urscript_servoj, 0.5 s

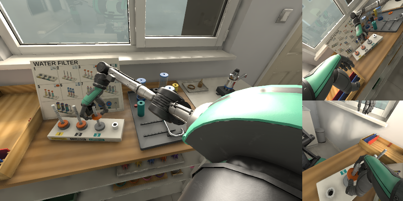R joints 60 25 -35 52 86 -100 -60, 528 -185 100, -36 7 -93, 15 99 2, 22, tips 17 21 106, 17 72 108, 6 45 65, -10 41 58, -22 41 52. L joints -51 124 57 105 118 -47 -16, 496 154 261, -1 0 -100, -58 81 0, 50, tips 15 -14 124, 21 -79 125, 4 -79 125, -12 -80 122, -27 -82 109. Torso joints 297. Base. Head -45 37. Camera 93 -62 542, 52 -57 -64, -71 -70 5
servoj([1.0417, 0.4441, -0.6173, 0.9012, 1.4978, -1.7470, -1.0474]) # right
rq_move(195) # right
set_thumb([0.017, 0.021, 0.106]) # right
set_index([0.017, 0.072, 0.108]) # right
set_middle([0.006, 0.045, 0.065]) # right
set_ring([-0.010, 0.041, 0.058]) # right
set_little([-0.022, 0.041, 0.052]) # right
servoj([-0.8911, 2.1608, 1.0029, 1.8408, 2.0509, -0.8207, -0.2802]) # left
rq_move(123) # left
set_thumb([0.015, -0.014, 0.124]) # left
set_index([0.021, -0.079, 0.125]) # left
set_middle([0.004, -0.079, 0.125]) # left
set_ring([-0.012, -0.080, 0.122]) # left
set_little([-0.027, -0.082, 0.109]) # left
set_torso([0.297])
set_base([0.000, 0.000, 0.0000])
set_head([-0.7923, 0.6431])

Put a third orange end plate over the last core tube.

servoj([1.0136, 0.3941, -0.6355, 0.7621, 1.4570, -1.6735, -1.1748]) # right
rq_move(235) # right
set_thumb([0.017, 0.025, 0.105]) # right
set_index([0.017, 0.067, 0.106]) # right
set_little([-0.021, 0.041, 0.052]) # right
rq_move(122) # left
set_middle([0.004, -0.080, 0.125]) # left
set_base([0.000, 0.000, 0.0001])
